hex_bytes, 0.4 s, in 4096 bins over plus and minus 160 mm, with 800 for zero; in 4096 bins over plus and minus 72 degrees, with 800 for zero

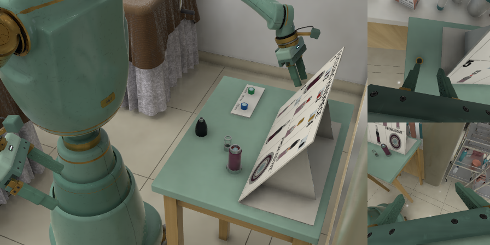R -268 663 621, 74 67 -2, 15 -20 -97, 110. L 346 828 1205, 36 90 -25, -54 -2 -84, 38. Base. Camera 922, -1 64 77, 100 2 0

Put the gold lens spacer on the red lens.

8008008008008008000007E570EA278008067F4A88800800800
